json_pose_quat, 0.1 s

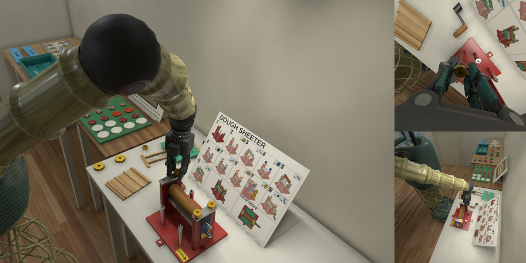R 640 -142 189, -8 -1 -100, 67 -74 -5, 29. Base. Camera 341 -882 913, 36 73 -58, 91 -42 3
{"arm": {"position": [0.640, -0.142, 0.189], "rotation": [0.012, -0.933, -0.358, 0.038], "gripper": 0.029}, "base": [0.000, 0.000, 0.000]}

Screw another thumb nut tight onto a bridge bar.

{"arm": {"rotation": [0.021, -0.818, -0.574, 0.034]}}
